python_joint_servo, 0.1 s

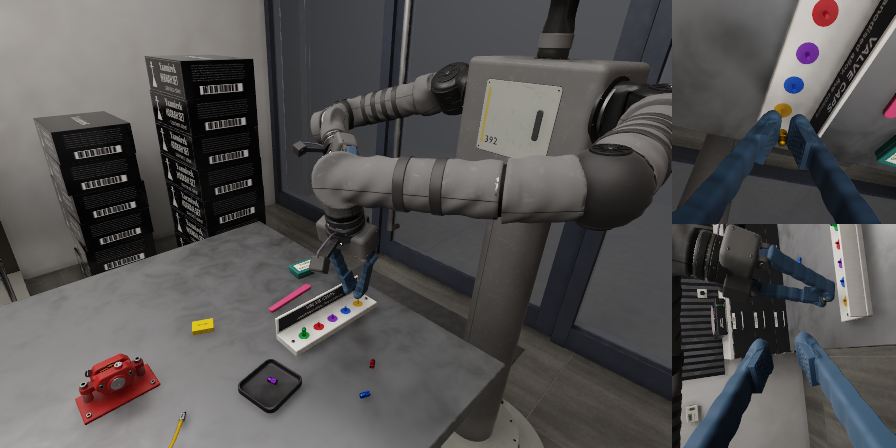R joints 49 64 -56 126 -91 40 -144, 469 -82 187, 28 87 -41, 14 -46 -88, 22. L joints 85 19 -93 76 -108 103 -136, 537 34 61, -26 -15 -95, 36 -93 5, 7. Camera 896 541 492, -47 -77 -43, -85 52 1
right.servo_j([0.861, 1.112, -0.979, 2.208, -1.587, 0.705, -2.517])
right.gripper.move(0.022)
left.servo_j([1.484, 0.335, -1.624, 1.323, -1.887, 1.799, -2.378])
left.gripper.move(0.007)

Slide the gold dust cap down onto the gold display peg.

right.servo_j([0.853, 1.142, -0.956, 2.214, -1.529, 0.717, -2.564])
left.servo_j([1.482, 0.290, -1.665, 1.272, -1.898, 1.819, -2.405])
left.gripper.move(0.006)
